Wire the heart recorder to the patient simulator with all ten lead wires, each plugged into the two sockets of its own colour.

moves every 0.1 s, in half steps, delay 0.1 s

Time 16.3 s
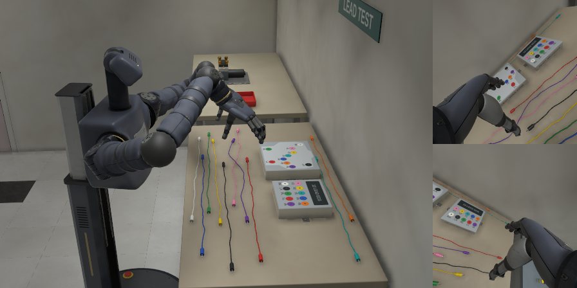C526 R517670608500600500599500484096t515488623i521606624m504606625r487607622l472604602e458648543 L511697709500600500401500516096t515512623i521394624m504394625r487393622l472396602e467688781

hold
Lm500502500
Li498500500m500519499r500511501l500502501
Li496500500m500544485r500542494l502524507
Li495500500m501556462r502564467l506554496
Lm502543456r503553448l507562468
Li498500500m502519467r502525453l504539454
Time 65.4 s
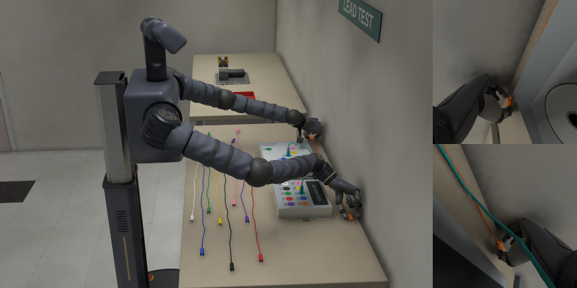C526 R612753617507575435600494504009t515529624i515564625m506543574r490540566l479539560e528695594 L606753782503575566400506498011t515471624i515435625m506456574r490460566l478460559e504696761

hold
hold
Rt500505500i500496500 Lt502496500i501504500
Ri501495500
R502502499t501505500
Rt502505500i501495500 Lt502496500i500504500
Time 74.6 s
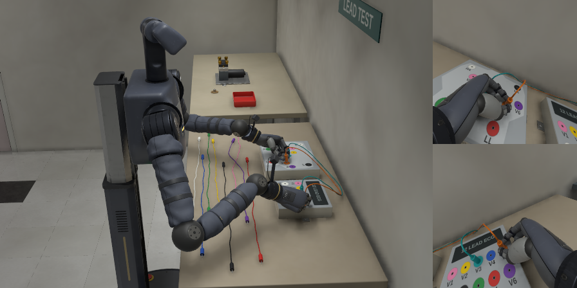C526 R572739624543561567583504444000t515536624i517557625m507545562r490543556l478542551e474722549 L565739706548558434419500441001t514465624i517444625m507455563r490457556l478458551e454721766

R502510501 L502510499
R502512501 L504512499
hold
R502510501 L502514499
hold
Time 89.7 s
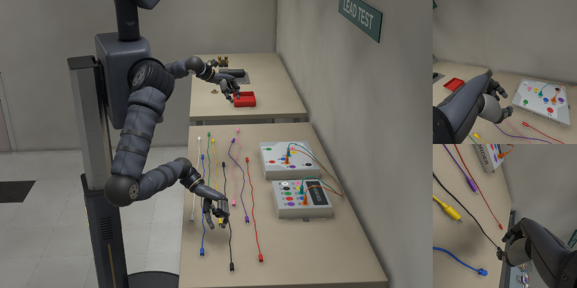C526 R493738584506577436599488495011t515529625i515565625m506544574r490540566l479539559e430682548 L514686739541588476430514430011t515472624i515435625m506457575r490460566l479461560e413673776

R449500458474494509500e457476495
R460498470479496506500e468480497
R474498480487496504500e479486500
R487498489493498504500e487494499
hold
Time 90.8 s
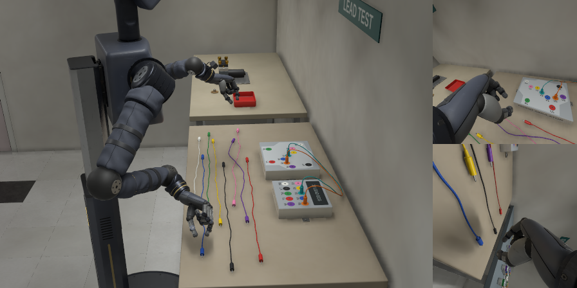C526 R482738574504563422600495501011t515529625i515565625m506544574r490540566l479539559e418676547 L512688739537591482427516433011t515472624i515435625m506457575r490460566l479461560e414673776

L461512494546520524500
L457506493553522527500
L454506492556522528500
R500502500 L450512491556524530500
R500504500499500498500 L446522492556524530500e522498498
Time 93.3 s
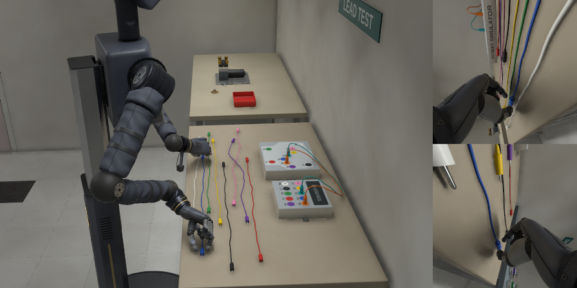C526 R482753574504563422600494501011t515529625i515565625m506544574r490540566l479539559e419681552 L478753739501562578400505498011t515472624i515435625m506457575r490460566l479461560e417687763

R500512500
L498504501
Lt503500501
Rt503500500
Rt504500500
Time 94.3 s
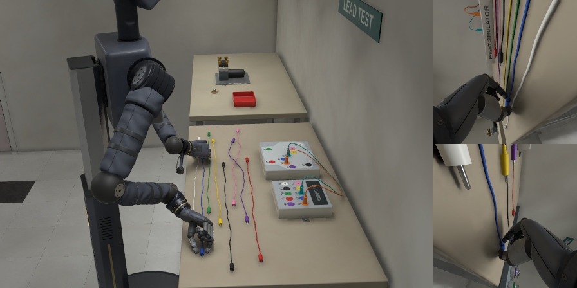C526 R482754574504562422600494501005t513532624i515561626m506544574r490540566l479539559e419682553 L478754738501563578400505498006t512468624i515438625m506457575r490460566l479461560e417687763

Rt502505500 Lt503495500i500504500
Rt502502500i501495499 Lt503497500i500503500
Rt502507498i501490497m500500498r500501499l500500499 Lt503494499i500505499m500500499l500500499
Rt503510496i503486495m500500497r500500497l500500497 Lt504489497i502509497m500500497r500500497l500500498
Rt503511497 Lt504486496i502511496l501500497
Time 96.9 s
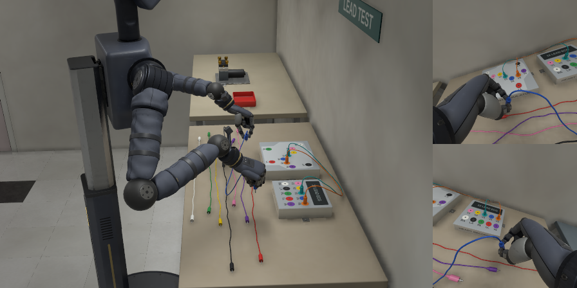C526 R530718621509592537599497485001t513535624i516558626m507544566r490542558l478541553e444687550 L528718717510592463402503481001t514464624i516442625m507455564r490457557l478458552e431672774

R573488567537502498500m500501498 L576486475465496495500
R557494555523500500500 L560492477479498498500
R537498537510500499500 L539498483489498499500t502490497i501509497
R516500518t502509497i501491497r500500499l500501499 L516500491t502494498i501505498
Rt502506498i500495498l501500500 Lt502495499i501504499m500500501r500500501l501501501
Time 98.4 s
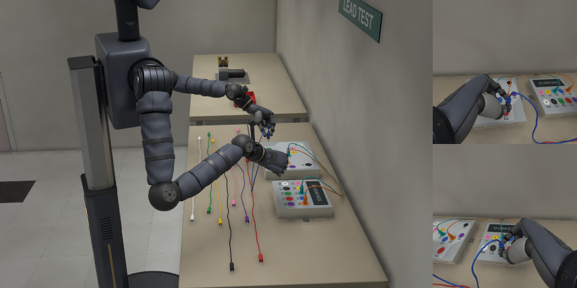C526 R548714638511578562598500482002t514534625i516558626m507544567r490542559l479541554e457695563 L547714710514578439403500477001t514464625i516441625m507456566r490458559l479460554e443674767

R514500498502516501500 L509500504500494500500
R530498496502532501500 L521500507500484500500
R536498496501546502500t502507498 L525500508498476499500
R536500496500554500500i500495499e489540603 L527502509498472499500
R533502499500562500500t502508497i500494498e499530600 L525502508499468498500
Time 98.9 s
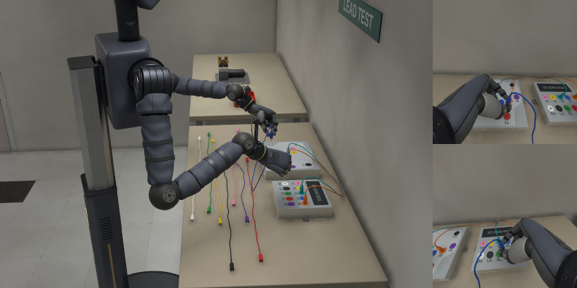C526 R554714637523577559593501463002t514534625i516558626m507544567r490542559l479541554e456701574 L551714711521577440405500468001t514464625i516441625m507456566r490458559l479460554e443677765

R529504500501566502500i501492498m500500499r500500499l500500499e520518580 L521504507500466500500
R527506501501568502500t502509497i502490497m500500498r500500498e539508560 L518506503499466498500i501507498
R527508501501568502500t502510497i502489496m500500497r500501498l500501498e555500549 L519508503499466498500t500495498i500506498
R525512501502566501500t502511497i502488496r500501498e565494546 L517512501499466498500t501494498i501507498
R523516502502566501500t501512496m500501498e571488547 L516516504500466500500t501495498i501506498
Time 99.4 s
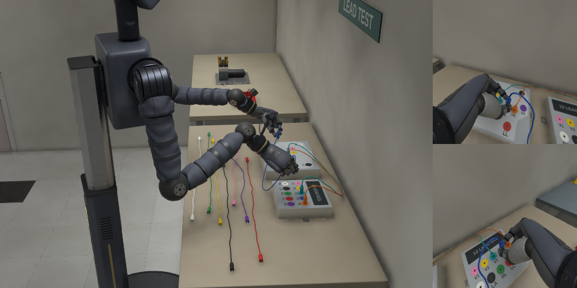C526 R563715636551578537556503417001t514535624i516558626m507544565r490542558l478541553e463705593 L557715713539576448419501441001t514465625i516441625m507456566r490458559l479460554e444686754

R523522502501568502500t501510497i501490497r499501498l500500499e567486560 L513522503500466500500t501493498i501506498
R523528502500564500500t501511496i501489496e553486579 L513528503499466498500t501494499i501505499l500499500
R520544505501552502500t502512496i502488496e533488574 L513548501499472498500t501493498i500506498
R515558502501538502500t502510497i502490497e522488556 L513560503499480498500t501494498
R510560499500520500500t501507498i501493498 L506562500500490500500i501506498
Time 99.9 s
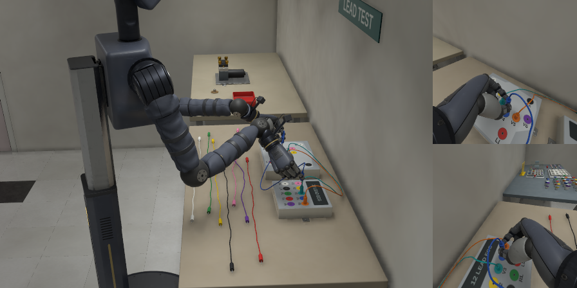C526 R570723635563578504501504400001t514535624i516558626m507545563r490543556l478542551e478702610 L562723714553576461440501420001t514465625i516441626m507456566r490458559l479459554e445693740

R506554498t501506498i501494498m500499501r500499502l501500501 L502552499
R500538500t500505499i500494498m500499502 L499538498t501494499i501505499
R498524501t501506499r500499503l501499502 L500524500l500501500e501500498
R500516500m499500502 L500514500e502498501
R500514500 L501512502
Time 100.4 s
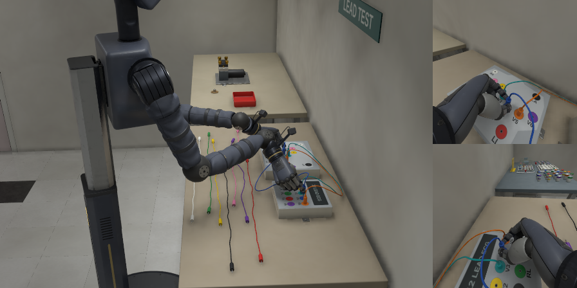C526 R571735635563577498493504400002t514534624i516558626m507544565r490542558l478541552e478701614 L563735714555575464444501417001t514465625i516442626m507456566r490458559l478459554e445695735

R500510500 L500512500
R500508500 L500508500
L500504500
hold
R500502500
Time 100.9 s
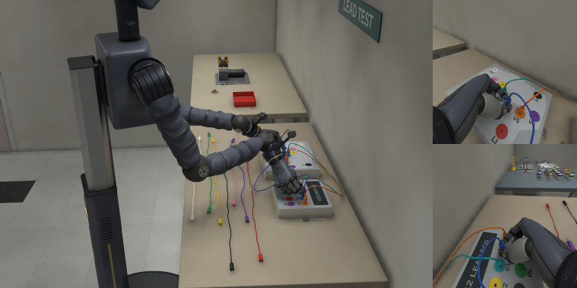C526 R571737635563578499493504400002t514535624i516558626m506545566r490542559l478541553e478701614 L563738714555575464444501417001t514465625i516441626m507456566r490458559l478460554e445695735

hold
Rt500508498i501493498m500500501l500500501 Lt501493498i501507498
R498504501t500510497i502490497m500500499r500500499l501500500 L500502500t501492497i501508497r500500499l501499499
R498508501t500512496i502488496m500500498l500501499 L498506501m500499499
R498510501t500514495i502486495r500501498l500501498 L498508501m500499498r500499498
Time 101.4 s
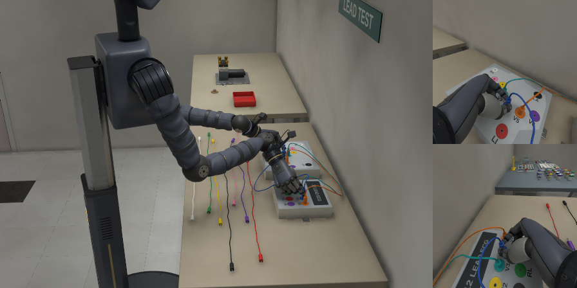C526 R571738635563578499493504400001t514535624i516558626m506544566r490542559l478541554e478701614 L563738714555575464444501417001t514465625i516442626m507456566r490458559l478460554e445695735

R500510500t501515495i502485495m500500498r500501498 L498508501t501492498l500499499
R500512500501500502500t501517494i503483494r500501498 L500510500t501490497i501509497m500500498r500499498
R500512500i503482493l500500499 Lt501488497i501511497l500500499
Rm500500499 L502510499t501486496i502512496l500500499
Lt501485495i502514495
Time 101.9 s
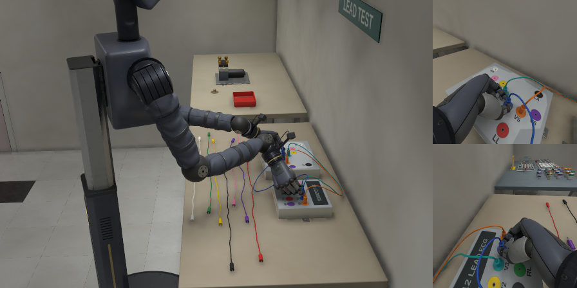C526 R571739635563578499493504400000t514536624i516557626m506545564r490543556l478542552e478701614 L562739714555575464444501417001t514465624i516442625m507455564r490457557l478458552e445696734

L500506500t502484494i503516493
Lt502483494i503517493m500499499
Rt500513495i502487495 Lt501487496i502513495m500500499
R500504500t500505499i501496499 L500502500t500496499i500504499m499500500
R500502500t500499500i500501500 L500498500t500501500i500499500m500501501
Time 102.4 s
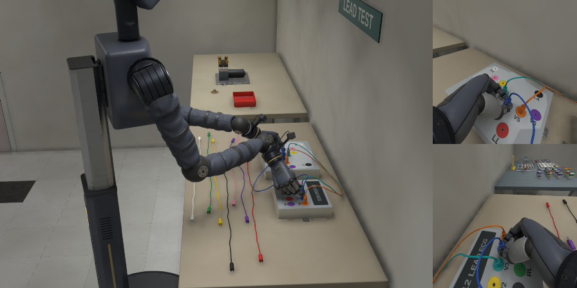C526 R571739635563578499493504400001t514535624i516557626m506545563r490543556l478541551e478701614 L562739714555575464444501417000t514464624i516443625m507455563r490457556l478458551e445696734

R500500500t500498500i500502500 Lt500502500i500498500
R500498500t500497500i499503500 L500498500t500503500i500497500
R501490502498500501500t500496500i499504500 L502490499501500502500t500503500i499497500
R501482502496500499500t500497500 L503480497501500504500
R503478503494500500500t501499500i500503500m500499504r500498503l501499503 L503476497503500503500m500501503r500501502l501502502
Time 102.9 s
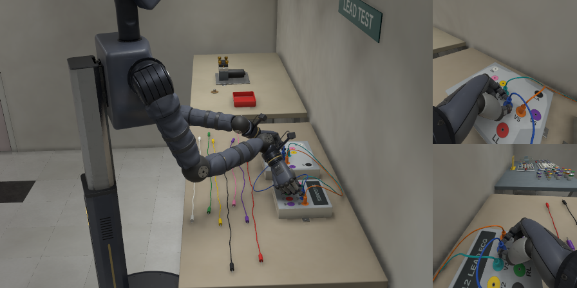C526 R571738635562578498493504400006t514532624i515561626m506545563r490543556l478541551e478701614 L562738714554576464444501417005t514467625i516439625m507456564r490457556l478458551e445696735

R503480503494500500500r500497504 L503480497503500503500t501501500i500499500m500503504r500503504l501503503
R502488501m500498505r500498506l501498506 L501488498m499500507r500502506l500502505
Rm500500506r500500504 Lm499500505r500501504l500501504
R500498500i500499500r500500503l500500503 Lr500500503
Rm500501504r500500502l500500502 Lm500500502r500500502l501500502
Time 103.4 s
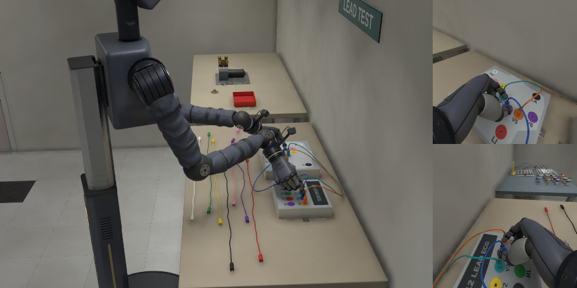C526 R571735635563578495493500400008t515531624i515564626m506543569r490541562l478539556e479701615 L563734714552578465444500417007t515469625i515437625m506457570r490460562l478461556e447695735

Rr500500502 Lm500500502r500500502
Rm500500502r500500502 Lm500500502r500500502l501500502
Rm500500502r500500502l501500501 Lm500500502r500500502l500500502
Rl501500501 Lm500499502r500500502
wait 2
R498498501t500505500i500494500 Lt500495500i500505500
R498498499
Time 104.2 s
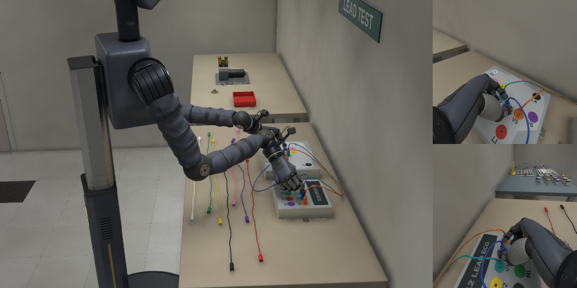C526 R571734635563578495493500400008t515531624i516563626m506543574r490541566l479539559e479701615 L563734714553578465444501417007t515469624i515437625m506457574r490460566l479461559e447695735

Rt500505500 Lt500495500i500505500
Ri501495499 Lt500497499i500503499
Rt501507498i502491497m500500499r500500499l500500499 Lt501491497i502509497m500500498r500500498l500499499
Rt500501500i500499500m500500501r500500501l500500501 Lt500496499i500504499m500500499r499500500l501500500
R500502500t500501500i500502500 Lt501491497i502509497m500500498r500500498l500500498
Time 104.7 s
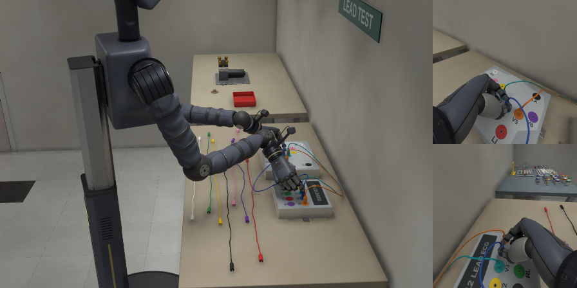C526 R571734635563578495493500400000t515536624i516555625m506543574r490541566l479539559e479701615 L563734714553578465444501417000t515463624i516444625m506456574r490460566l479461559e447695735

Ri499502500m500500501r500500501l500500501 L500502500t501485494i502515494m500500497r500500497l501500497
R500504500 L500504500t502483494i503516493
R502508501 L500506500m500500497r500500497l501499497
R502512501 L500512500m500500497r500500497
R500516500 L501520502m500500497l500500498
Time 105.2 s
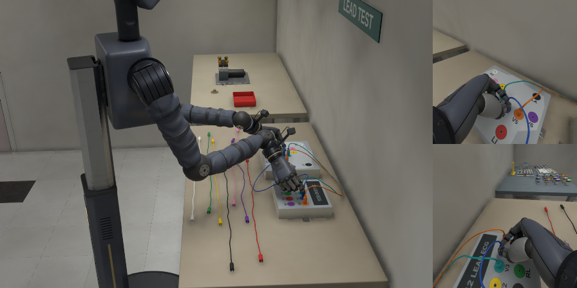C526 R571735635563578495493500400000t515537624i516557625m506543575r490541566l478539560e479701615 L563734714553577465444501417000t516461623i516445625m506456570r490460562l479461556e447695735

R498522501t499501500 L501524502t501486494i502515494m500500497r500500497l500500498
R500526500t498501500 L499526502t500486495i502514495m500500497l500500498
R502524499 L501524502t500487495m500500497r500499497l500499498
R504514499i500498500 L499524502i502513495m500500497l500499498
Rt499503499i500497500
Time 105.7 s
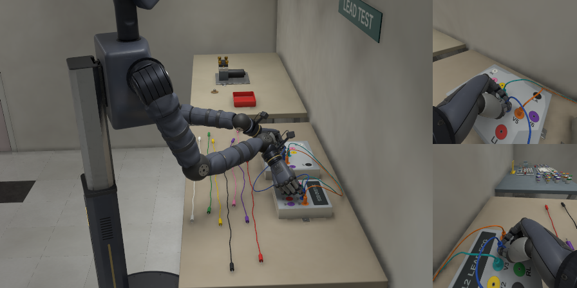C526 R571739635563578495493500400000t515536625i516558626m506543575r490541566l478539560e479701616 L563736714553577465444501417000t516461624i516446625m507456566r490460558l479460553e447695734

Lt500488496i502511496m500499498r499499499l500499499
L500524500t500489496i502510496
Rt500503499i501496499 Lr500499499
Rt500500499i500500498 Lt499490497r500498499
R502502501t501496499i500504498 Lt499488496i501511496
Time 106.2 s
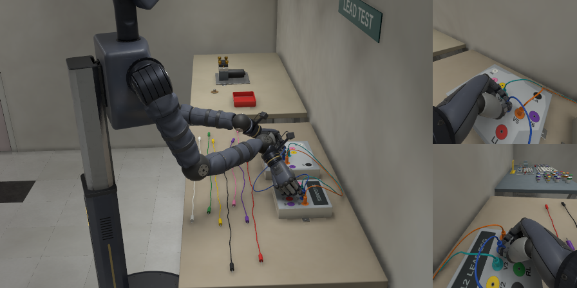C526 R570739635563578495493500400000t514536625i516558626m506543575r490541566l478539560e478701616 L563737714554577465444501417000t518462624i517446625m507455563r490458556l478458551e447695734

R501500502t501495499i499505498 Lt499484494i502514494
R501498502t501495500 Li502515494
R502498501i500503501
R504494501i500501501 Lt500483494
R506488500
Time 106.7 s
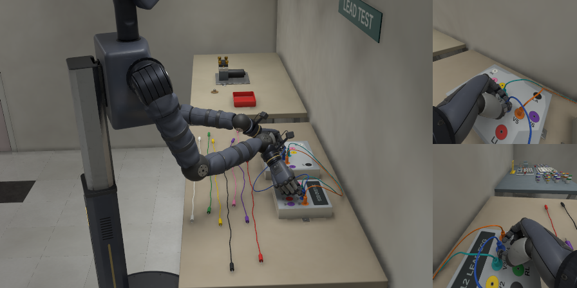C526 R570738635563578495493500400008t515530624i515563625m506544575r490541566l478539560e478701616 L563737714554577465444501417000t517462624i516446624m507455563r490457556l478458551e447695734

R507484502
R507486502t500501500 Lt500485494i503514494
R507492502 Lt499486495i502513495
Li502512495
L500522500
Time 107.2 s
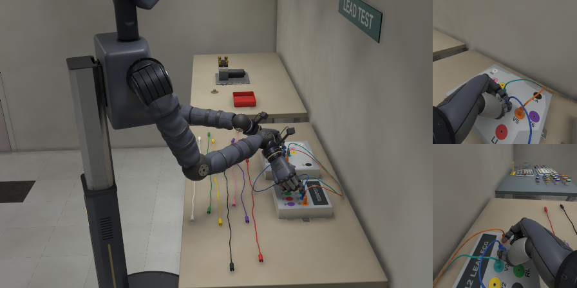C526 R571735635563578495493500400007t515531624i516563625m506544575r490541566l478539560e479701616 L563737714554577465444501417000t517462624i517446624m507455563r490457556l478458551e447695734

hold
Li502513495
Lt500485495i503514495
R504504501 Lt500485494
R506504500
Lt499486495i501513495
Lt499488496i500512495
hold
Lt498489496i500511495
R504502501t500504500i500496500 Li500510496
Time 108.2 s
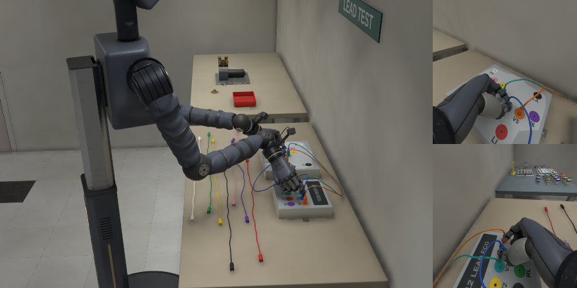C526 R571735635563578495493500400007t515531624i516563625m506544575r490541566l478539560e479700616 L563737714554577465444501417000t518462624i518446625m507455563r490457556l478458551e446695734

R509500502 Lt499488496i501511496
Re509498495 Lt499485494i502514494
R506500500t500504500i500496500 Lt500483494i503515494
Rt500503499i500496499m500500499r500500499l500500499
Rt500501500i500499500 Li503515494
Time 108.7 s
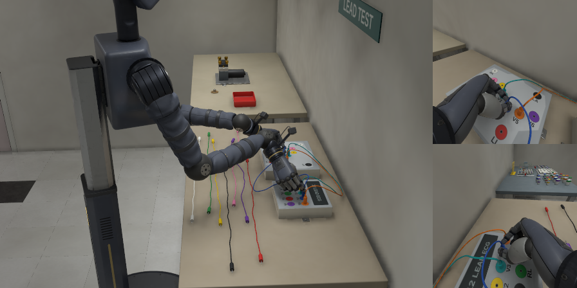C526 R572734635563578495493500400000t515536624i516558625m506543575r490541566l478539560e480700615 L563737714554577465444501417000t517461624i517446625m507455563r490457556l478458551e447695734

R502504501t500503499i500496499
Rt501510497i502490497m500500497r500500498l501500498
R502506501t502516494i503484493r500500497l501500497 Lt499486495i500514494
R501508502t502516494i503484493m500500497
R501512502m500500497r500500497l501500497
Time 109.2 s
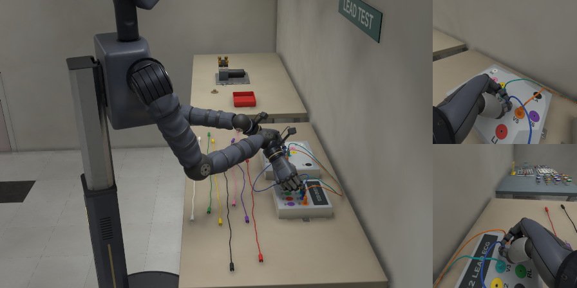C526 R572735635563577495493500400000t516539623i517554624m506544572r490540563l479539557e480700615 L563737714554577465444501417000t518461624i518445625m507455563r490457556l478458551e446695734

R500516500m500500497r500500497 Lt499487495i502513495
R500522500m500500497l501501498
R502526499m500500497r500500497l500500498 Li502512495
R502530499
R502532499m500500497r500501497l500500498
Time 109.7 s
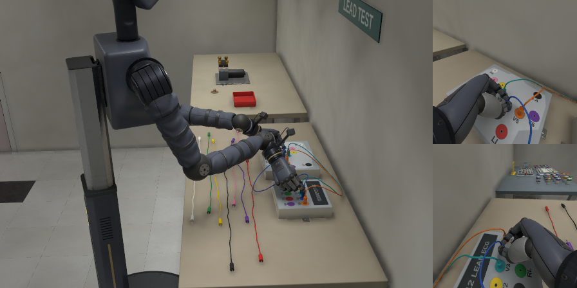C526 R571736635564577495493500400000t517538623i517554624m507544567r490540559l479540554e480700615 L563737714554577465444501417000t518461623i517445625m507455563r490457556l478458551e447695734

Lt499486495i501515494
R502524501m500500497 Lt499484494i502516493
Rm500501498r500501499l500501499
hold
hold
R502508501t499514495i502487495 L501506502t500486494i502514494r500500501e502496508
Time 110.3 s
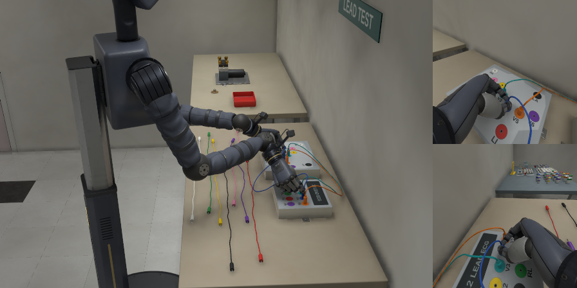C526 R571737635564576495492500400000t518539623i517554624m507545563r490542557l479541552e479700615 L563737714554577465444502417000t517461623i517445625m507455563r490457556l478458551e447695734

R502494501t498505498i500495498m500499503r500499502l500500502 L502492501t499495498i501506498m500501504r500502504l500500502
R504492501t498495500i499506500m500500506r500499507l500499503 L502488501t498506500i499495500m500503506r500504505l501503505
R500490500t499490501i498510501m500499507r500499506l500498507 L499484502t499510501i499490501m500501510r500502508l501502507
R483474490499498502500t500489501i499510501 L484472509502502501500t499510501i498489501r500501506
R465464479493494506500t500493501m500500502r500500502 L471464514507504504500t500507501i499493501r500500504l500500504
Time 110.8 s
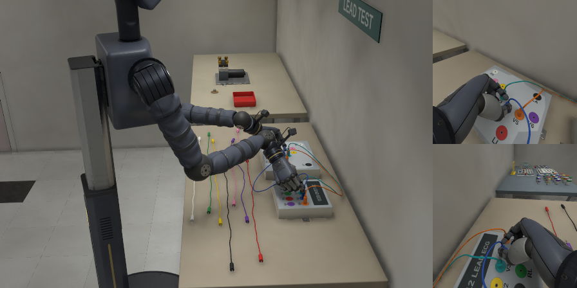C526 R571735635562578495493500400005t515533624i516561625m507544570r490541563l478539556e479701615 L563734714552578465444500417004t515467624i516439625m507457571r490460563l479461557e447695735

R459464464482482516500t500498500i500502500m500500502r500500502l501500502 L466468518520510511500t500502500m500500502r500500502
R462472453472472526500m500500502 L466474514532516518500i500501500
R467480441466466534500r500500502e495502422 L472482510539520520500r500500501e510478537
R468488436463464537500m499500502e496500418 L473488508543522521500
R467492432462462535500e475502434 L471492508544522523500
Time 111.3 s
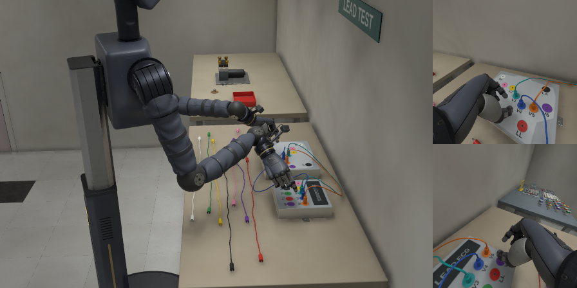C526 R560727623546588489517479404011t515529624i516565625m507544572r491540565l479539559e475703602 L554727719538591481433513427010t515471624i515435626m507457574r490460566l478461559e445691744

R465494435462462535500e457506452 L471496506544522523500
R465496433462464535500m500500501e464500444 L469498509544522523500
R466500431462464535500 L469502509544522523500
R468504430463464537500 L473504508542522524500
R466508431463462537500 L472508506542522524500
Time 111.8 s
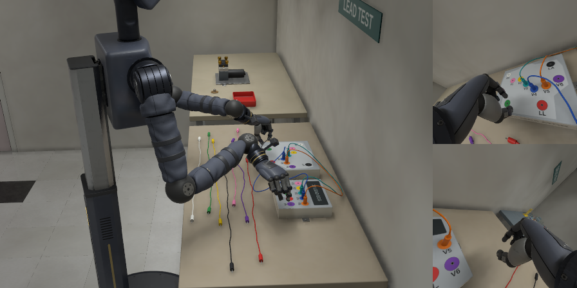C526 R550726604522593469558462427011t515529624i516565625m506544574r491540566l479539560e467702584 L545727723518597515417523450010t515471624i515436626m507457574r490460566l479461559e449687749

R464510429463462537500 L469510507543522521500
R462512430464464535500 L467512507543522521500
R462516430464464535500e487452410 L465516510544520523500
R462522430462464535500e490444411 L465522510544520523500
R461528428463464537500 L467528507541522522500
